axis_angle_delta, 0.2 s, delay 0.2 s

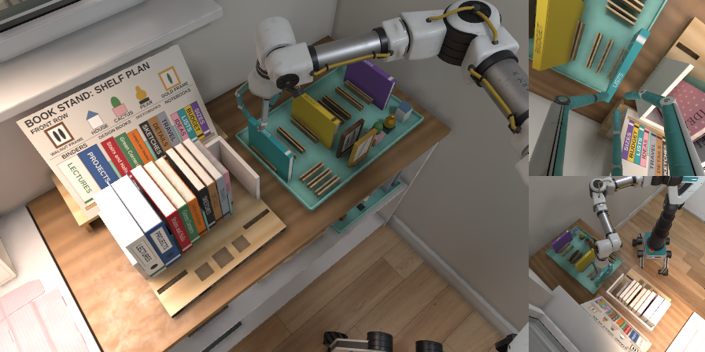R 593 -552 188, 17 -10 -98, 66 75 4, 35, tips 0 -24 199, 21 12 200, -21 12 199. Base. Camera 456 120 1007, 9 -51 -85, -99 -17 0

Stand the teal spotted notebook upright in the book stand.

position: 1.3 -2.1 -2.0; rotation: 0.12 0.88 0.47 3.5; gripper: 3.6; thumb: 0.0 0.0 0.0; index: 0.0 0.0 0.0; middle: 0.0 0.0 0.0
base: 0.0 0.0 0.0
